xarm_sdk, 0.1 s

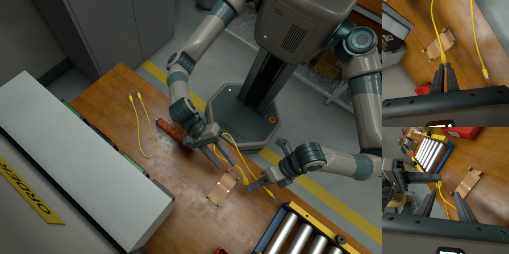R 682 135 134, -1 81 -59, 42 -53 -74, 51. L 684 261 95, 45 -21 -87, -76 43 -49, 7. Base. Camera 968 144 965, -35 -22 -91, -63 77 6
right.set_servo_cartesian([682.3, 135.4, 133.8, -128.6, -19.5, 15.8])
right.set_gripper_position(341)
left.set_servo_cartesian([683.6, 260.7, 94.5, -150.4, 1.8, -118.4])
left.set_gripper_position(46)
base.move(0.0, 0.0, 0.0)

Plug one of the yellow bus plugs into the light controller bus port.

right.set_servo_cartesian([682.1, 135.5, 134.0, -128.5, -19.6, 15.8])
left.set_servo_cartesian([692.6, 212.1, 109.5, -141.5, 1.1, -126.9])
left.set_gripper_position(3)
